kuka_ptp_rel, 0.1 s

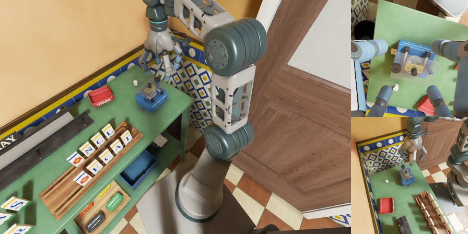R joints 62 -64 9 81 -21 90 -57, 492 -114 214, -1 0 -100, 19 98 0, 92, tips 0 -56 157, 55 0 157, 0 55 157, -55 0 157. Torso joints 514. Base. Camera 2 125 636, 50 -31 -81, -52 -85 0

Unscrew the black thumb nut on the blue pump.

PTP_REL {A1 0.04, A2 -0.20, A3 0.81, A4 -0.75, A5 1.03, A6 0.01, A7 1.67}
GRIP(84.6)
SET_thumb({thumb_x 0.0, thumb_y 13.7, thumb_z 0.3})
SET_index({index_x -13.2, index_y 0.0, index_z 0.3})
SET_middle({middle_x 0.0, middle_y -13.2, middle_z 0.3})
SET_ring({ring_x 13.0, ring_y 0.0, ring_z 0.3})
